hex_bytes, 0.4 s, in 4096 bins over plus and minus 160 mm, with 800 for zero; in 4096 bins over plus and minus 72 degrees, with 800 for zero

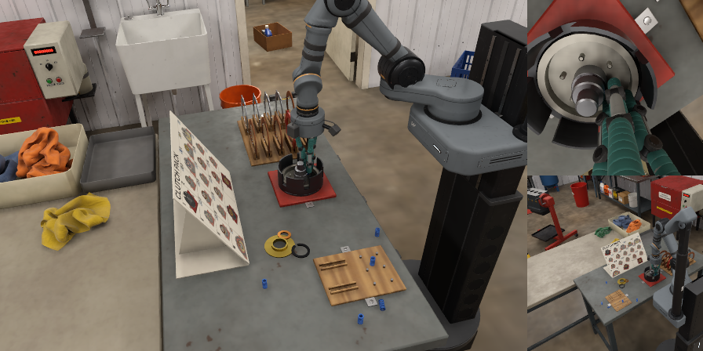R 92 817 1116, 1 100 0, -20 0 98, 11. Base. Camera 1753, -4 60 80, 100 6 0

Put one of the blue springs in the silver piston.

800800800800800800CCB800800800
